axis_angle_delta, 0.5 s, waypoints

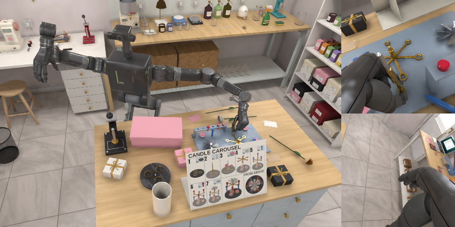R 479 -247 455, 0 0 -100, 100 0 0, 96, tips 15 -12 123, 21 106 124, 4 106 125, -13 107 122, -28 104 102. L 224 769 30, 16 -34 -93, -91 -42 -1, 4, tips 15 -32 124, 16 -58 125, 6 -43 72, -10 -40 64, -21 -40 58. Base. Camera 1431 575 1186, -73 -14 -67, -21 98 2

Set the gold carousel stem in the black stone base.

right position: 0.0 0.0 0.0; rotation: 0.17 0.98 0.08 0.3
left position: 2.3 -2.1 6.9; rotation: -0.40 0.91 0.07 0.7; gripper: 0.0; thumb: 0.1 -1.0 -0.3; index: 0.1 0.9 -0.3; middle: 0.0 0.0 -0.4; ring: 0.0 0.0 -0.5; little: 0.0 0.0 -0.4
base: 0.0 0.0 0.0
